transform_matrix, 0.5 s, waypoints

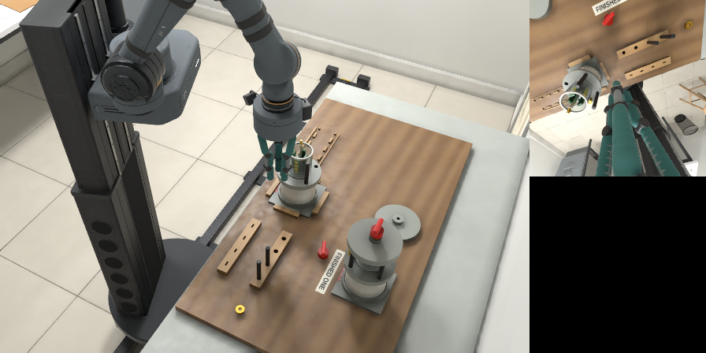R 396 -159 199, 2 2 -100, 2 -100 -2, 21. Base. Camera 482 -1013 1070, -9 69 -72, 99 13 0
matrix: 1.000 0.016 0.016 0.396 0.016 -1.000 0.017 -0.159 0.016 -0.017 -1.000 0.199; gripper: 0.021
base: 0.000 0.000 0.000

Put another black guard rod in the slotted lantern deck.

matrix: 0.987 0.162 0.000 0.392 0.162 -0.987 0.000 -0.290 0.000 0.000 -1.000 0.141
